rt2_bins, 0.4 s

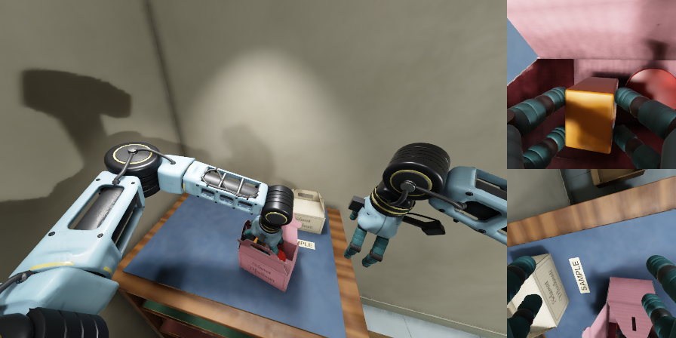R 480 -81 232, 21 4 -98, -98 7 -20, 90, tips 19 -53 131, 19 53 131, -19 53 131, -19 -53 131. L 443 158 110, 17 23 -96, -6 -97 -24, 35, tips 19 26 130, 19 -25 131, -19 -25 130, -19 26 131. Base. Camera 136 39 584, 77 36 -53, 43 -90 0

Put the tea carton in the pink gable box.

0 128 128 128 128 128 128 49 128 128 128 128 128 128 128 128 128 128 128 128 129 129 109 128 128 128 209 128 128 128 128 128 128 128 127 128 128 129 128 128 128 128
